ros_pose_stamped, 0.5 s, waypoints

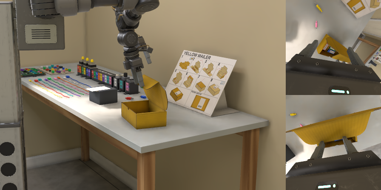R 457 23 183, 25 5 -97, 17 -99 0, 60. L 503 203 232, 31 -33 -89, 52 -72 45, 96. Base. Camera 115 -1924 595, 18 96 -23, 98 -18 1
right_pose: {position: {x: 0.4573, y: 0.0228, z: 0.1832}, orientation: {x: -0.988, y: -0.082, z: -0.130, w: 0.012}}
right_gripper: {position: 0.0596}
left_pose: {position: {x: 0.5031, y: 0.2035, z: 0.2325}, orientation: {x: 0.923, y: 0.306, z: 0.098, w: 0.211}}
left_gripper: {position: 0.0957}
base: {forward: 0.0000, left: 0.0000, turn_left: 0.000}

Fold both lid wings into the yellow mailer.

right_pose: {position: {x: 0.4630, y: 0.0068, z: 0.2043}, orientation: {x: -0.988, y: -0.083, z: -0.129, w: 0.012}}
left_pose: {position: {x: 0.5087, y: 0.2049, z: 0.2287}, orientation: {x: 0.909, y: 0.340, z: 0.113, w: 0.211}}
base: {forward: -0.0002, left: 0.0000, turn_left: 0.000}
